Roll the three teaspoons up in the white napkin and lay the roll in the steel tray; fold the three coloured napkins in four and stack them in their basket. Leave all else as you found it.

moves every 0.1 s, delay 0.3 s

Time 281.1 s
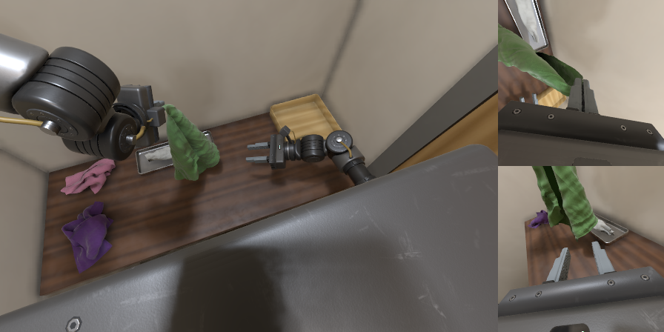C562 R501669349405529509510500600040e590639287 L450604344503560580510420559002e400524300

L500499499500511515500
L500499500501512515500
L500500500501512515500
L500500499501511515500
L500499499501511515500
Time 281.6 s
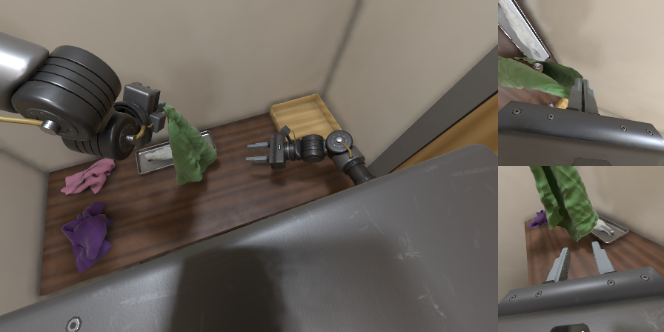C562 R501669349405529509510500600040e590639287 L450603344504560580542426553002e399524300

L500499499501511515500
L500499500500511516500
L500499499500511515500e502496500
L500499500501512515500
L500500499501512515500
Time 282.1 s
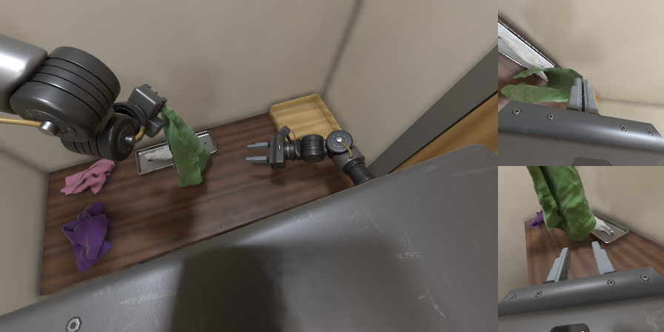C562 R501669349405529509510500600040e590639287 L450603344503560580570441541002e400524300

L500500499501511515500
L501499499501511515500
L501499500500511515500
L500499500500511515500e504491498
L500499499501511515500e508487499
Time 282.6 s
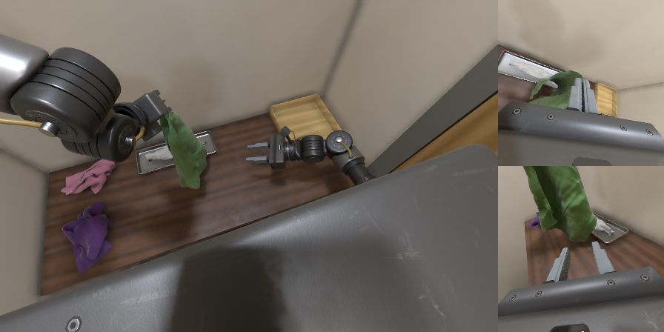C562 R501669349405529509510500600040e590639287 L451603343504559580590463524002e400524300

L500499499501511515500
L500500499500511515500e501495499
L500500500500509512500
L500500500500507509500
hold
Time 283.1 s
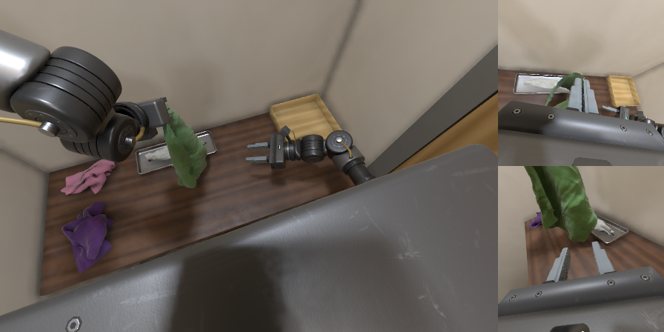C562 R501669349405529509510500600040e590639287 L450603343503560580599488505002e402520300

hold
hold
hold
hold
hold
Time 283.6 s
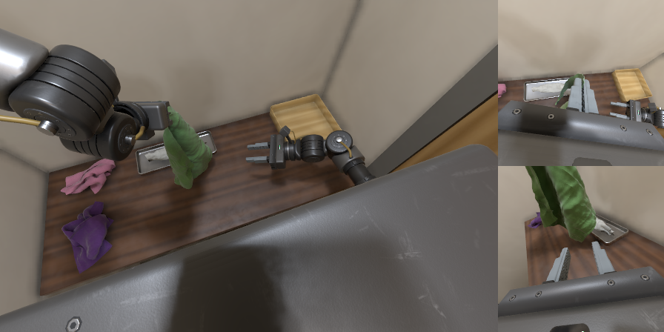C562 R501669349405529509510500600040e590639287 L451603343504560580600496498002e402520300

hold
hold
hold
hold
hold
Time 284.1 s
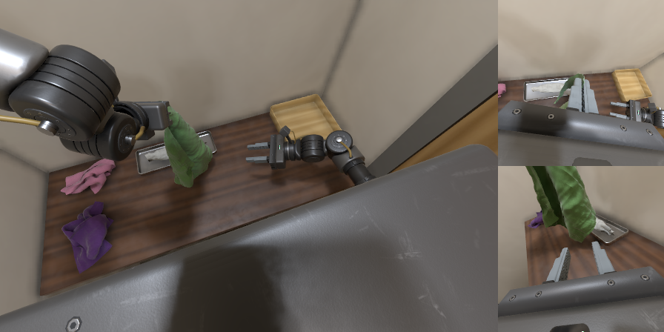C562 R501669349405529509510500600040e590639287 L451603343504560580600496499002e402520300

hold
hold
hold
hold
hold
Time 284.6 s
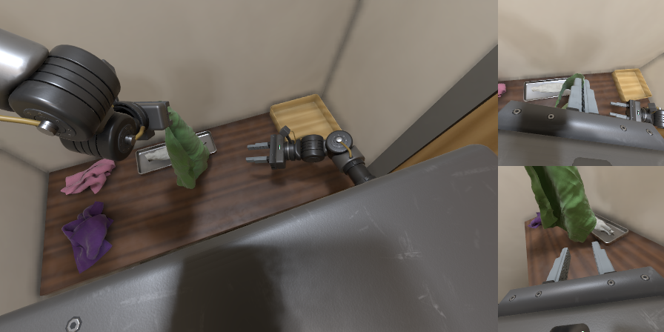C562 R501669349405529509510500600040e590639287 L451603343504560580600496499002e402520300

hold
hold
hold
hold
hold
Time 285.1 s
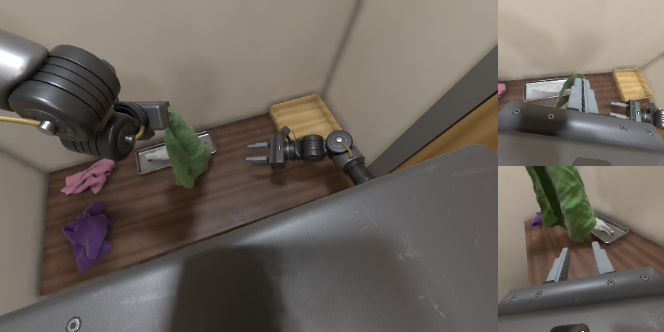C562 R501669349405529509510500600040e590639287 L451603343504560580600496499002e402520300

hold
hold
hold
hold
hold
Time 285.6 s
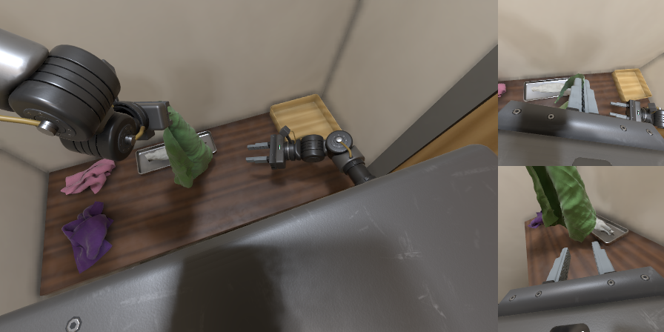C562 R501669349405529509510500600040e590639287 L451603343504560580600496499002e402520300

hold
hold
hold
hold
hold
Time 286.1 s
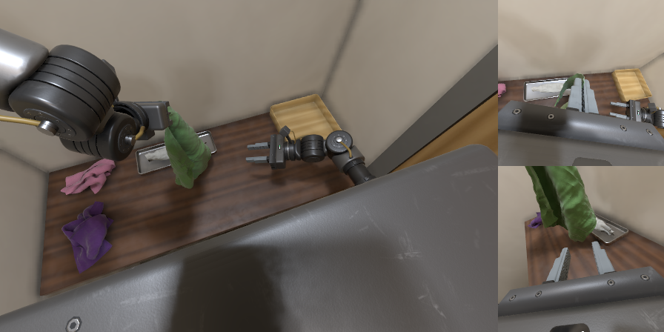C562 R501669349405529509510500600040e590639287 L451603343504560580600496499002e402520300

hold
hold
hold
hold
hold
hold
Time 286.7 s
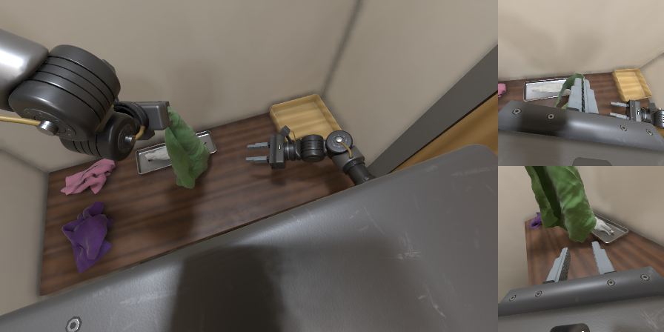C562 R501669349405529509510500600040e590639287 L451603343504560580600496499002e402520300

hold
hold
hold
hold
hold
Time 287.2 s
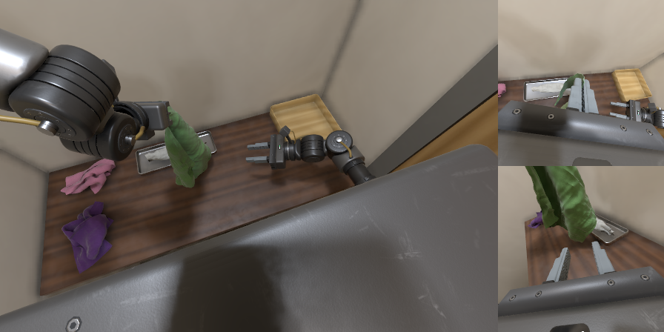C562 R501669349405529509510500600040e590639287 L451603343504560580600496499002e402520300

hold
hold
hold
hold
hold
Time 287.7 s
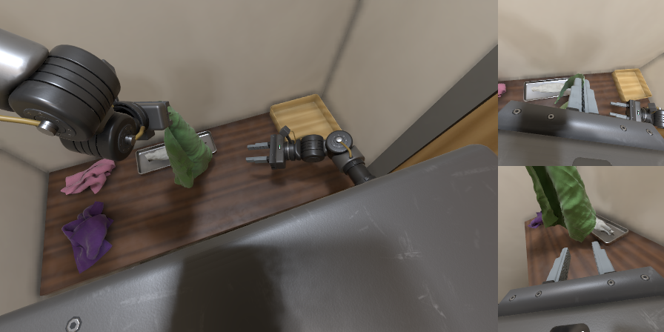C562 R501669349405529509510500600040e590639287 L451603343504560580600496499002e402520300

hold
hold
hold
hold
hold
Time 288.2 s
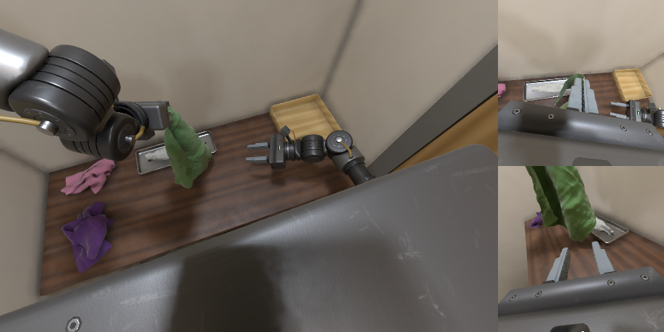C562 R501669349405529509510500600040e590639287 L451603343504560580600496499002e402520300

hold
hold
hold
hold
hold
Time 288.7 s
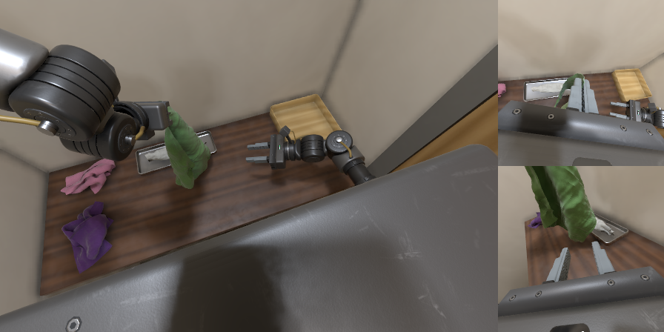C562 R501669349405529509510500600040e590639287 L451603343504560580600496499002e402520300

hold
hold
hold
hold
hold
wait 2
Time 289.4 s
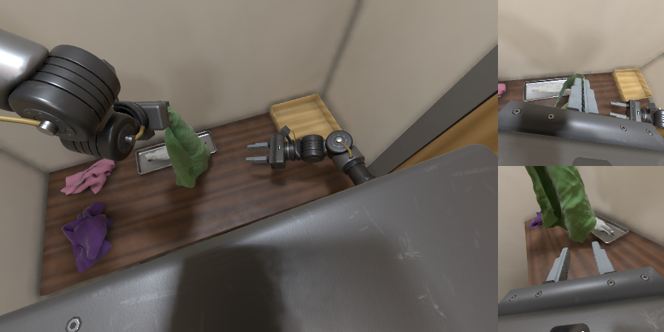C562 R501669349405529509510500600040e590639287 L451603343504560580600496499002e402520300

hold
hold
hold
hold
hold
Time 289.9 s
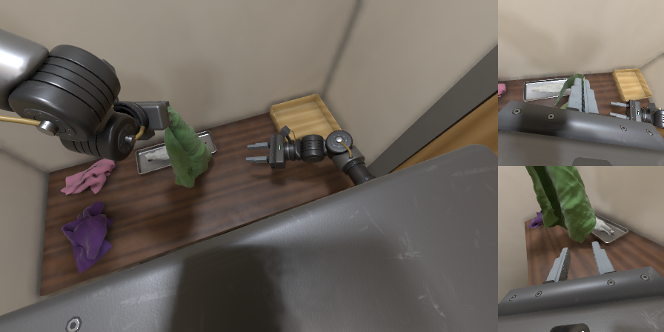C562 R501669349405529509510500600040e590639287 L451603343504560580600496499002e402520300

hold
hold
L500500498498501498500
L501500497496501496500
L500500496493502493500
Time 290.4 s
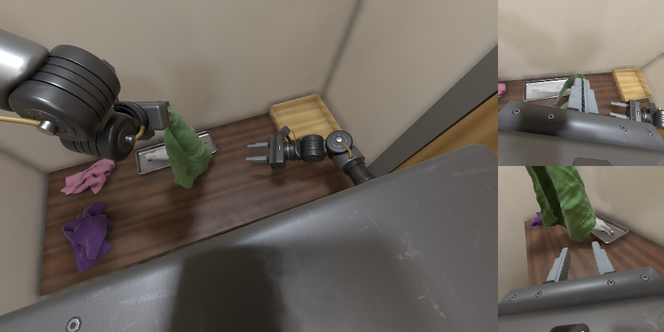C562 R501669349405529509510500600040e590639287 L451603343504560580600496499002e402520300

L501500495490503490500
L501500495489503489500
L502499495489503488500
L502499495489503488500
L503499494489503489500
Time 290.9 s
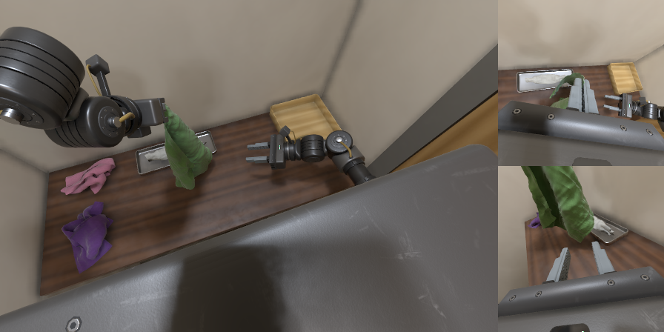C562 R501669349405529509510500600040e590639287 L451603341514569571599483497002e386525292

L502499494489503489500
L502499494489503489500
L502499494489503489500
L502498494489503489500
L502498495489503489500
